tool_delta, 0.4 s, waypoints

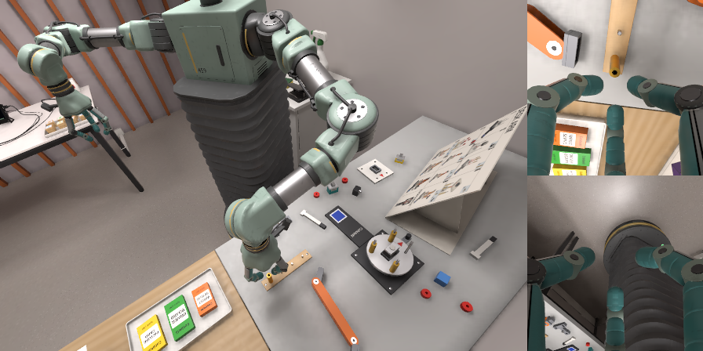R -644 411 674, 0 100 0, 45 0 89, 44, tips 0 -30 146, 26 15 146, -26 15 146. L -83 621 252, 0 100 0, 95 0 -30, 27, tips 0 22 146, 19 -11 146, -19 -11 146. Base. Camera 725, -10 72 69, 99 14 0

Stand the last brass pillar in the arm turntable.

R500499500500500500501t500499500i500500500m500500500 L501502510500500500499t500499500i500500500m500500500 B500500500
